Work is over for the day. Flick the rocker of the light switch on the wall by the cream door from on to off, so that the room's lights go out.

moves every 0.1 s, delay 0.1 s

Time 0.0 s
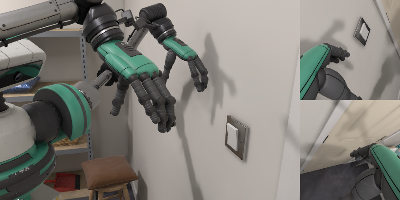C517 R496542364500600499584500446096t515488623i521606624m504606625r487607622l472604602e413519325 L524545439500600500416500554096t515512623i521394624m504394625r487393622l472396602e469544513

hold
Rt507504501i500503499m500501500
Rt537527501i501509496m500509499r500504499
Rt558557487i503525486m500522495r499513495l497504497
Rt550582467i505530479m500539482r497528485l494509493
Rt510587453i505527478m500535479r496531480l490516486
Rt485561464i503516485r496521484l491516485
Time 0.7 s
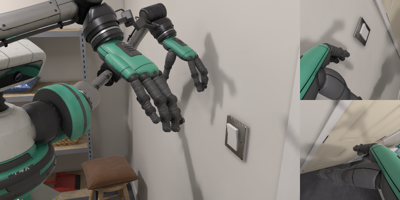C517 R496542364500600499584500446073t575540612i524627613m504630619r486621616l470607601e413519325 L524545439500600500416500554096t515512623i521394624m504394625r487393622l472396602e469544513

Ri501506494l494508492
Rt488510495i501503497m501500501
Rt494498506i501491508m501475517r501488510l499499501
Rt491489513i502485513m501418516r504440521l503474513
Rt484483516i502473518m501394475r507402492l512434505
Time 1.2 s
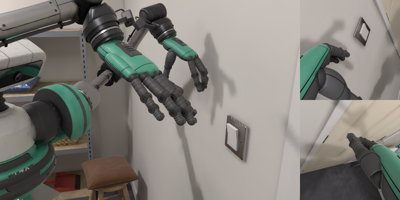C517 R496542364500600499584500446027t558601578i527639602m504645610r483640603l461618592e413519325 L524545439500600500416500554096t515512623i521394624m504394625r487393622l472396602e469544513

Rt479482511i501479513m501423445r506414450l516423471
Rt482488505i500486507m501470450r504458439l511450450
Rt489495502i500494503m500496479
Rt497497502m500500493r500501489
Rt500498501m500501494l501500498
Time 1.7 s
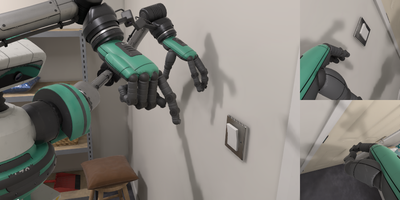C517 R496542364500600499584500446000t533580594i529611621m506540570r490537561l478537559e413519325 L524545439500600500416500554096t515512623i521394624m504394625r487393622l472396602e469544513

R501502502500500499500t501498500r500500499l500501499
R502506506500499496500t500499499
R505512513501499492500
R507518519502498488500
R510524525502497484500
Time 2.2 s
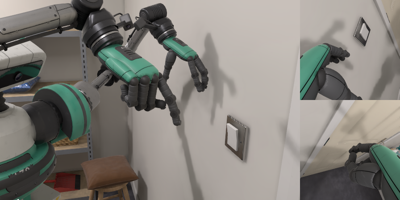C517 R497544366505600500585495447000t533578594i529610622m506541564r490538559l478538555e412520324 L524545439500600500416500554096t515512623i521394624m504394625r487393622l472396602e469545513

R513528529502497482500
R516530531502497481500
R517530532503497480500
R519530532503497480500
R521529531503497480500
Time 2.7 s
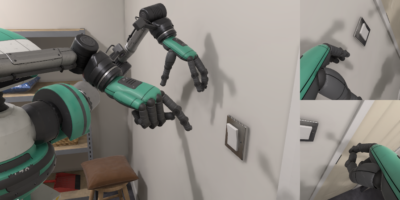C517 R506557380535594503582471451000t533578594i529610622m506541564r490538558l478538555e415522324 L524545439500600500416500554096t515512623i521394624m504394625r487393622l472396602e469545513

R524528530502497480500
R526527529502497480500
R528525527503497480500
R530522524503497481500
R530517519502497483500e528530515
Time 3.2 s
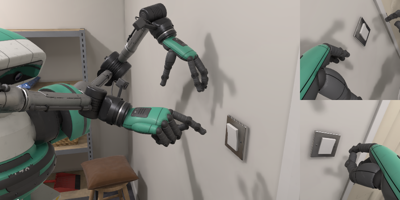C517 R519570395564577508570446453000t533578594i529610622m506541564r490538558l478538555e427528333 L524545439500600500416500554096t515512623i521394624m504394625r487393622l472396602e469544513

R529513514502497485500e526535509
R523508509502498488500e520532504
R516504505501499492500e513523503
R508501502500500495500e507514501
R503500500
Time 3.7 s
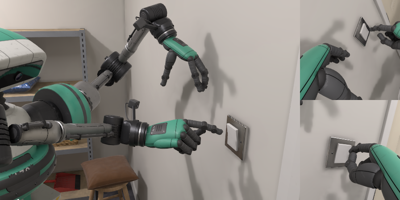C517 R533576402579560513559433455000t533578594i529610622m506541564r490538558l478538555e438542337 L524545439500600500416500554096t515512623i521394624m504394625r487393622l472396602e469544513

L499499500
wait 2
R500500500
hold
R503500501
R508499502e504508501
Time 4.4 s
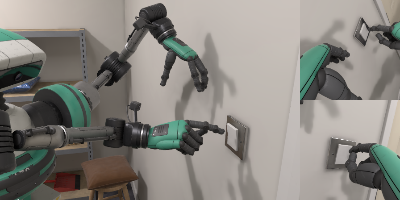C517 R534576402580559513557432455000t533578594i529610622m506541564r490538558l478538555e438543337 L524545439500600500416500554096t515512623i521394624m504394625r487393622l472396602e469544513

R512499503e506513502
R514499503e506514502
R513500503e506513504
R512499503e505512503
R508500502
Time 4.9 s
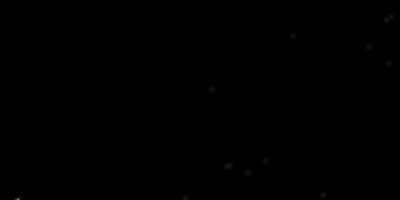C517 R539576403580559513557432455000t533578594i529610622m506541564r490538558l478538555e441548339 L524545439500600500416500554096t515512623i521394624m504394625r487393622l472396602e469544513

R508502501
Ri503502499
hold
R506503501500499502500i504504498
R504503500
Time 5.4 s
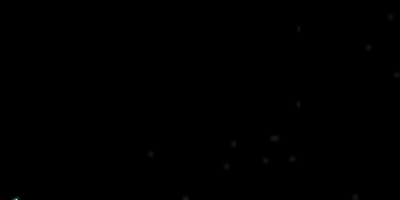C517 R539575404581557512555430454000t533578594i526607622m506541564r490538558l478538555e442550339 L523545439500600500416500554096t515512623i521394624m504394625r487393622l472396602e469544513

R497503498i505505498e499505492
R487502496i505504498
R471501493i502502499
R457498490i498499501
R448498487i498498501
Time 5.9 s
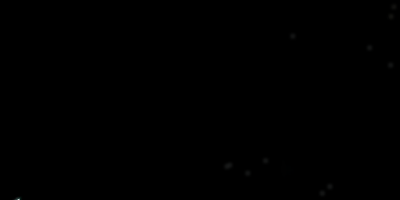C517 R535576403580558513557431455000t533578594i531612620m506541564r490538558l478538555e440551335 L525546439500600500416499554096t515512623i521394624m504394625r487393622l472396602e469544513

R448499487i498498501 L498499500
R456500489
R468501492
R482501496 L501500500
hold
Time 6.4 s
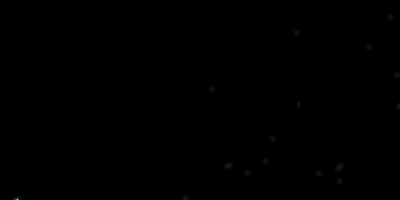C517 R512576397580558513557432455000t533578594i529610621m506541564r490538558l478538555e433547324 L524545439500600500416500554096t515512623i521394624m504394625r487393622l472396602e469545513

hold
hold
hold
hold
hold
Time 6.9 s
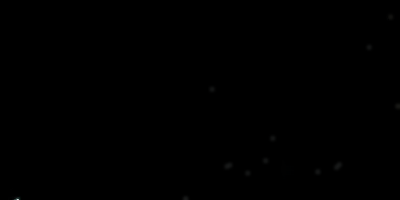C517 R511576397580558513557432455000t533578594i529610621m506541564r490538558l478538555e433547323 L524545439500600500416500554096t515512623i521394624m504394625r487393622l472396602e469544513

hold
hold
hold
hold
hold
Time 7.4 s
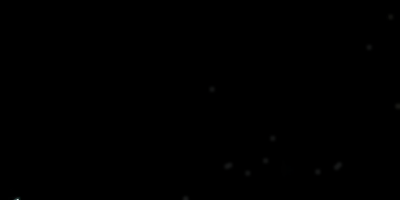C517 R511576397580558513557432455000t533578594i529610621m506541564r490538558l478538555e433547323 L524545439500600500416500554096t515512623i521394624m504394625r487393622l472396602e469544513

done
